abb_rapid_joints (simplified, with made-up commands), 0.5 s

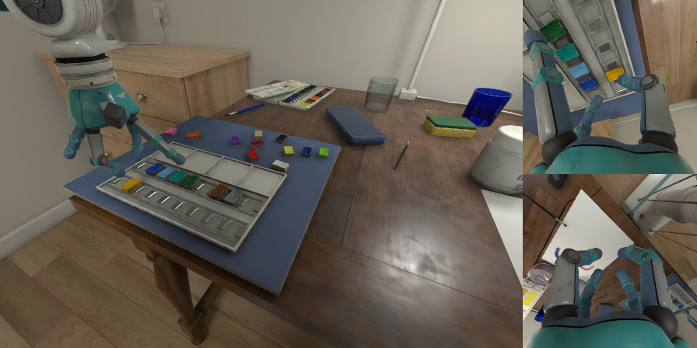R joints 71 77 -58 134 97 -90 -17, 336 -271 209, 1 1 -100, 0 100 1, 34, tips 0 -24 123, 24 0 123, 0 24 123, -24 0 123. L joints 46 90 -69 128 -103 66 -103, 318 388 58, 0 -1 -100, -91 -42 0, 35, tips 0 23 123, 92 0 112, 0 -25 124, -96 0 108. Torso joints 419. Base. Head 29 37. Camera 153 42 266, 70 39 -60, 48 -87 0
T_ROB_R: MoveAbsJ [71.0,77.3,-58.4,133.8,96.9,-89.8,-17.5], v10, fine, tool0;
T_ROB_R: g_MoveTo 33.8;
T_ROB_R: Set_thumb [0.0,-23.5,123.3];
T_ROB_R: Set_index [23.7,0.0,123.3];
T_ROB_R: Set_middle [0.0,23.7,123.2];
T_ROB_R: Set_ring [-23.6,0.0,123.3];
T_ROB_L: MoveAbsJ [46.2,90.0,-68.6,127.9,-103.0,65.7,-103.4], v10, fine, tool0;
T_ROB_L: g_MoveTo 34.7;
T_ROB_L: Set_thumb [0.0,23.3,122.8];
T_ROB_L: Set_index [92.0,0.0,112.2];
T_ROB_L: Set_middle [0.0,-24.8,123.8];
T_ROB_L: Set_ring [-96.3,0.0,108.4];
Set_torso [418.9];
Set_base [0.0,0.0,0.0];
Set_head [29.0,36.6];

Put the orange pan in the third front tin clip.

T_ROB_R: MoveAbsJ [70.9,77.3,-58.5,133.8,96.8,-89.7,-17.5], v10, fine, tool0;
T_ROB_R: Set_thumb [0.0,-23.7,123.0];
T_ROB_R: Set_index [24.0,0.0,123.5];
T_ROB_R: Set_middle [0.0,24.0,123.5];
T_ROB_R: Set_ring [-24.0,0.0,123.5];
T_ROB_L: MoveAbsJ [49.5,80.0,-64.4,109.2,-98.4,71.9,-63.8], v200, fine, tool0;
T_ROB_L: g_MoveTo 33.6;
T_ROB_L: Set_thumb [0.0,22.7,122.8];
T_ROB_L: Set_index [95.3,0.0,109.0];
T_ROB_L: Set_middle [0.0,-24.0,123.2];
T_ROB_L: Set_ring [-95.6,0.0,109.1];
Set_base [-0.2,0.0,0.0];
Set_head [29.1,36.5];
